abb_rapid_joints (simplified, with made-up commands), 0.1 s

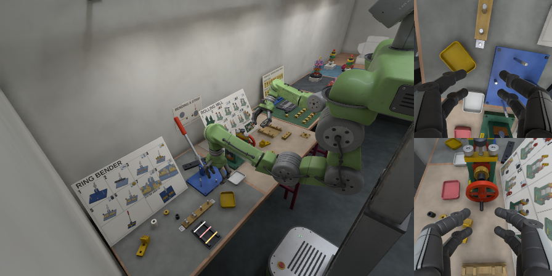R joints 18 12 69 12 89 -131 36, 572 -183 138, 0 67 -74, 100 0 0, 39, tips 18 -28 147, 18 28 147, -18 28 146, -18 -27 146. L joints 14 -19 80 48 124 142 -62, 480 301 110, 0 0 -100, 99 13 0, 54, tips 19 34 147, 18 -35 146, -18 -34 146, -18 34 147. Torso joints 734. Base. Camera -21 799 841, 61 -55 -58, -71 -71 -7
T_ROB_R: MoveAbsJ [17.6,11.9,69.4,11.7,88.8,-130.5,36.2], v10, fine, tool0;
T_ROB_R: g_MoveTo 39.4;
T_ROB_R: Set_thumb [18.3,-27.9,146.8];
T_ROB_R: Set_index [18.4,27.6,146.7];
T_ROB_R: Set_middle [-18.4,27.6,146.5];
T_ROB_R: Set_ring [-18.4,-27.5,146.2];
T_ROB_L: MoveAbsJ [14.5,-18.5,80.1,48.3,124.4,142.0,-62.4], v10, fine, tool0;
T_ROB_L: g_MoveTo 53.8;
T_ROB_L: Set_thumb [18.5,34.4,146.7];
T_ROB_L: Set_index [18.4,-35.3,146.4];
T_ROB_L: Set_middle [-18.4,-34.2,146.1];
T_ROB_L: Set_ring [-18.4,34.5,146.6];
Set_torso [734.1];
Set_base [0.0,0.0,0.0];

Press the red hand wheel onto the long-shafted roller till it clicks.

Stop;
